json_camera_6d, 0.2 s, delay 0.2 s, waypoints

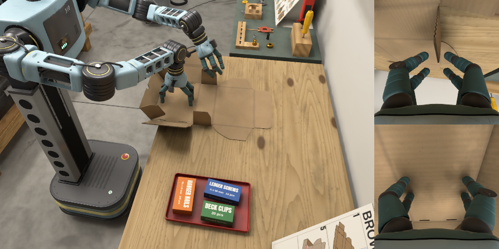R -40 -103 1210, 2 69 73, -98 -12 14, 98, tips 19 -58 131, 19 56 131, -19 60 130, -19 -57 131. L 122 -221 1231, 50 76 42, 27 -60 76, 28, tips 19 21 131, 19 -23 131, -19 -22 131, -19 22 131. Base. Camera 1675, -2 -69 -73
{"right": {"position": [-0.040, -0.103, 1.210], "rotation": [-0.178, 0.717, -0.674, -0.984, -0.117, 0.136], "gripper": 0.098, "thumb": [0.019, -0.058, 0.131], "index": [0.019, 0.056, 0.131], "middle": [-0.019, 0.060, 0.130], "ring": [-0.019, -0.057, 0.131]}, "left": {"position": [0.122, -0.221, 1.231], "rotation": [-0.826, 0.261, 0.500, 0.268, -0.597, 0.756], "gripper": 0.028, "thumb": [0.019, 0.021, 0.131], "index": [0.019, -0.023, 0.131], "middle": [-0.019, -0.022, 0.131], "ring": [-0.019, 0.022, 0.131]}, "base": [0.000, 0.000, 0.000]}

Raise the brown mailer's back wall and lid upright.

{"right": {"position": [-0.041, -0.095, 1.219], "rotation": [-0.184, 0.717, -0.672, -0.983, -0.118, 0.144], "gripper": 0.107, "thumb": [0.018, -0.059, 0.131], "index": [0.019, 0.065, 0.130], "middle": [-0.019, 0.057, 0.132], "ring": [-0.019, -0.061, 0.131]}, "left": {"position": [0.124, -0.216, 1.238], "rotation": [-0.823, 0.250, 0.510, 0.281, -0.601, 0.748], "gripper": 0.012, "thumb": [0.019, 0.012, 0.131], "index": [0.019, -0.016, 0.131], "middle": [-0.019, -0.014, 0.131], "ring": [-0.019, 0.014, 0.131]}, "base": [0.000, 0.000, 0.000]}
